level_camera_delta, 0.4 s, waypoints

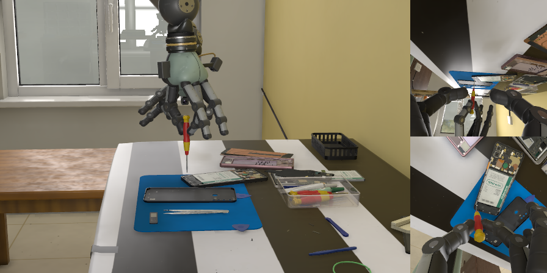R -35 244 1153, 6 100 -5, 70 -8 -71, 6, tips 0 -13 144, 23 78 145, 0 10 146, -23 78 145. L -35 265 1324, 4 70 -71, 100 0 6, 29, tips 0 25 129, 23 -102 129, 0 -22 131, -23 -103 129. Base. Camera 1051, 0 22 97, 100 0 0

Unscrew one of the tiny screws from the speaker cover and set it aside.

R501500500500607499494t500518490i500500499m500471484r500500500 L500500500500500500501t500501500i500500500m500500500r500501501
